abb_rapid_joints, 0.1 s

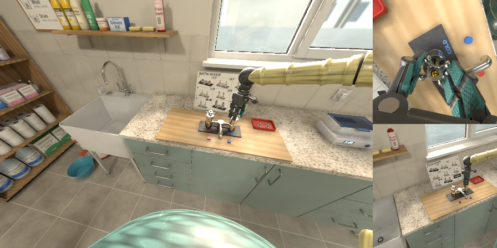R joints 124 36 50 98 -64 -71 6, 776 -188 150, -1 0 -100, -67 74 1, 46. Torso joints 655. Base. Camera 133 13 611, 74 12 -66, 16 -99 0
MoveAbsJ [123.9,35.9,50.4,97.7,-63.8,-70.7,5.5], vmax, fine, tool0;
g_MoveTo 46.2;
Set_torso [655.5];
Set_base [0.0,0.0,0.0];

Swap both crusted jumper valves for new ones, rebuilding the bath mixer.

MoveAbsJ [123.9,35.7,50.1,97.8,-64.1,-70.7,5.8], vmax, fine, tool0;
g_MoveTo 62.4;
